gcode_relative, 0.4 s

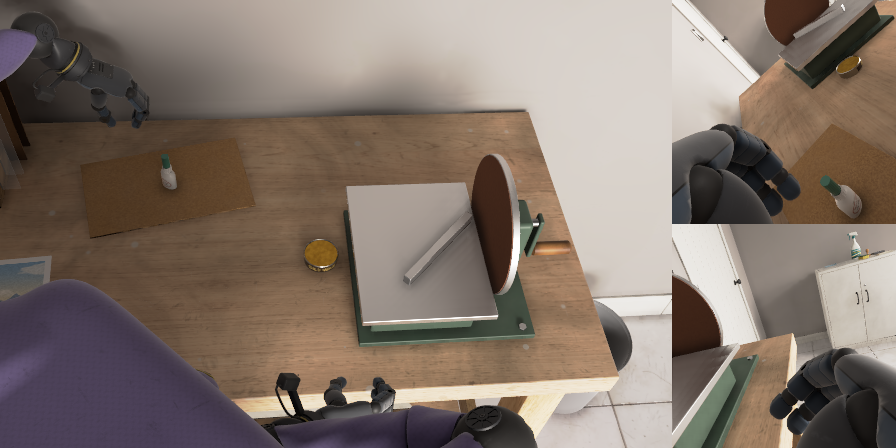R 425 -87 85, 71 42 -57, 51 -86 0, 37, tips 17 14 106, 26 66 107, 7 66 107. L 515 519 158, 3 -3 -100, -75 66 -5, 26, tips 17 -20 106, 26 -61 106, 7 -61 106. Camera -9 -339 1104, 50 36 -79, 64 -76 5

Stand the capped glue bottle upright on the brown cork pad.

M2
